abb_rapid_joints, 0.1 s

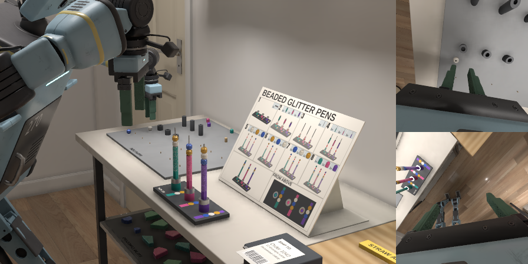R joints 142 57 -86 110 -67 109 -123, 424 -288 1134, 0 0 -100, 0 -100 0, 110. L joints 121 110 -103 109 86 -81 34, 280 609 873, 0 0 -100, 58 -82 1, 28. Torso joints 409. Base. Camera 688 -1443 1454, -11 95 -30, 99 11 0
T_ROB_R: MoveAbsJ [142.0,57.4,-85.8,110.5,-67.1,108.5,-122.6], vmax, fine, tool0;
T_ROB_R: g_MoveTo 110.0;
T_ROB_L: MoveAbsJ [120.7,110.1,-103.4,108.5,85.9,-81.4,34.1], vmax, fine, tool0;
T_ROB_L: g_MoveTo 28.5;
Set_torso [409.4];
Set_base [0.0,0.0,0.0];

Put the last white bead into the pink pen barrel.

T_ROB_R: MoveAbsJ [141.7,57.5,-85.9,110.6,-67.2,108.3,-122.7], vmax, fine, tool0;
T_ROB_L: MoveAbsJ [121.2,110.3,-106.3,105.5,85.0,-78.9,31.0], vmax, fine, tool0;
Set_torso [410.8];
